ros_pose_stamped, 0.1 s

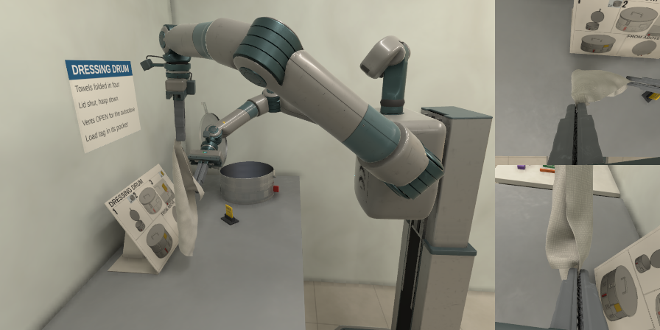R 697 -57 245, 12 79 -61, 99 -13 3, 3. L 664 120 483, 10 -7 -99, 19 -98 9, 2. Base. Camera 346 956 667, 14 -94 -31, -99 -14 -4
right_pose: {position: {x: 0.6974, y: -0.0570, z: 0.2446}, orientation: {x: -0.669, y: -0.596, z: -0.341, w: 0.283}}
right_gripper: {position: 0.0030}
left_pose: {position: {x: 0.6643, y: 0.1198, z: 0.4825}, orientation: {x: 0.993, y: 0.098, z: 0.044, w: 0.042}}
left_gripper: {position: 0.0016}
base: {forward: 0.0000, left: 0.0000, turn_left: 0.000}

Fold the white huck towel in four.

right_pose: {position: {x: 0.7001, y: -0.0892, z: 0.2636}, orientation: {x: -0.682, y: -0.619, z: -0.299, w: 0.251}}
right_gripper: {position: 0.0058}
left_pose: {position: {x: 0.6711, y: 0.1257, z: 0.4686}, orientation: {x: 0.997, y: -0.038, z: 0.052, w: 0.053}}
left_gripper: {position: 0.0000}
base: {forward: 0.0001, left: 0.0000, turn_left: 0.000}
